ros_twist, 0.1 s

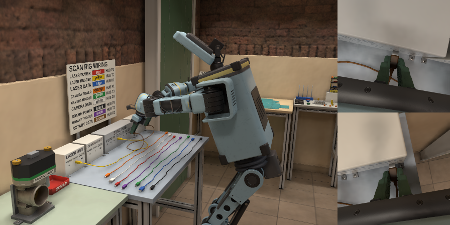R 620 -276 880, 42 0 -91, -1 -100 0, 16. L 622 -75 880, 42 0 -91, -1 -100 0, 16. Base. Camera -267 1656 1454, 34 -91 -23, -93 -35 1

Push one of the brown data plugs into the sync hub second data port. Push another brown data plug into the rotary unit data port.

right_twist: {linear: {x: 0.036, y: -0.005, z: 0.002}, angular: {x: 0.00, y: 0.00, z: 0.00}}
right_gripper: {position: 0.000}
left_twist: {linear: {x: 0.024, y: 0.003, z: -0.004}, angular: {x: 0.00, y: 0.00, z: 0.00}}
left_gripper: {position: 0.000}
cmd_vel: {linear: {x: 0.000, y: 0.000}, angular: {z: 0.00}}
